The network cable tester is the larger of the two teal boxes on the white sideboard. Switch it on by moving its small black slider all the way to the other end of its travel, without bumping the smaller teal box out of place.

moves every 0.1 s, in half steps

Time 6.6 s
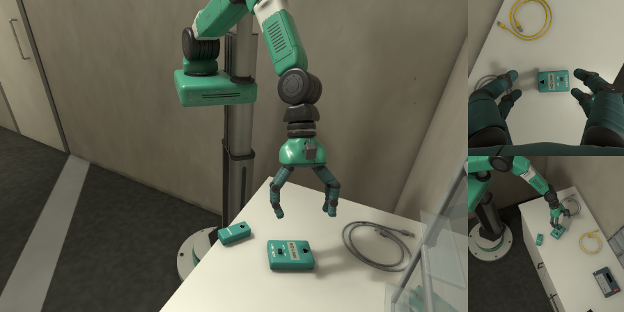C528 R540589357506589455400508503088t518448647i518552647m482552647r482448647e511482436

hold
hold
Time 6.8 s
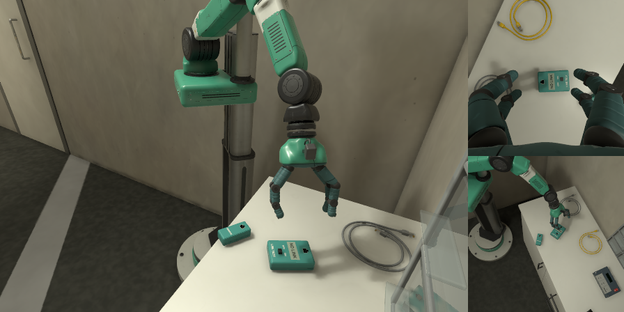C528 R540589357506589455400508503088t518448647i518552647m482552647r482448647e511482436

hold
hold
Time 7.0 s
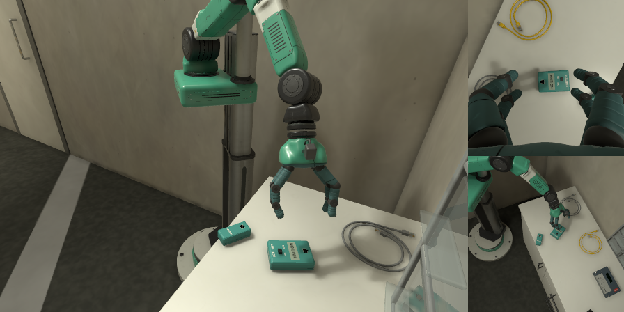C528 R540589357506589455400508503088t518448647i518552647m482552647r482448647e511482436

hold
hold
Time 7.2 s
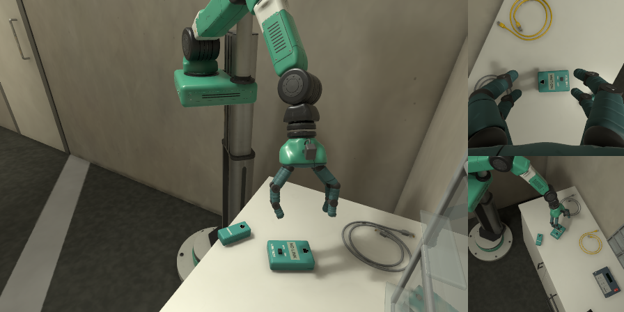C528 R540589357506589455400508503088t518448647i518552647m482552647r482448647e511482436

done
